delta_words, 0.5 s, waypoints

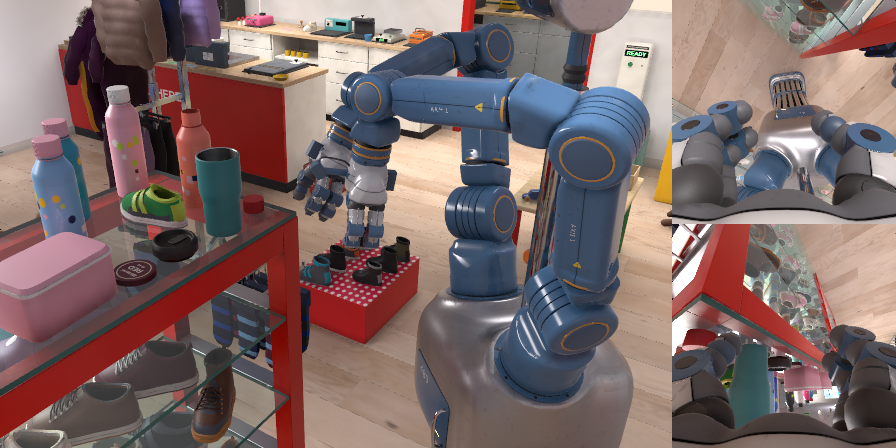R -48 489 1077, -47 84 -27, 37 -9 -92, 78, tips 0 -51 116, 15 50 117, -15 50 117. L 35 461 908, -15 99 0, -11 -2 99, 51, tips 0 37 115, 15 -37 117, -15 -37 117. Camera 2033, 0 45 89, 100 0 0

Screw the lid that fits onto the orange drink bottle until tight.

R left 66 up 63 away 101 tipnear 14 ccw 7 tipleft 28 open 2t500499500i500501500m500501500 L left 74 down 6 away 117 tipnear 1 cw 6 tipleft 11 open 3t500503501i500500500m500500500
